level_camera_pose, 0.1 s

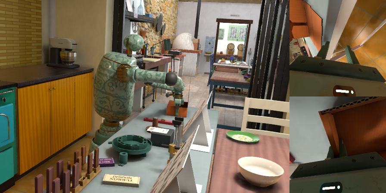R 285 569 2099, 1 100 -3, 16 2 99, 9. L 345 617 2530, 9 64 -77, 8 76 64, 52. Base. Camera 1372, 1 21 98, 100 -7 0
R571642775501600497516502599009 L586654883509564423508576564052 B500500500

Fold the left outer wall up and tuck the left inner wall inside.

R570643777501600496513504599006 L581656884512563424506576564052
